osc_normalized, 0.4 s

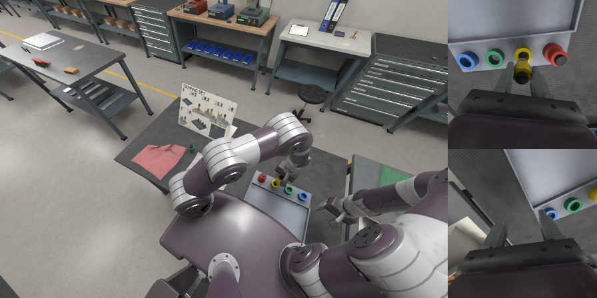R 322 -294 151, 0 0 -100, 22 98 0, 64. L 398 -73 107, -1 1 -100, 20 98 1, 36. Base. Camera 3 33 851, 46 28 -85, 51 -86 0

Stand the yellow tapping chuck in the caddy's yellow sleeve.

[0.000, 0.000, 0.000, 0.000, 0.000, 0.000, -0.35, -0.023, 0.008, -0.031, 0.000, 0.000, 0.000, 0.51, 0.000, 0.000, 0.000]
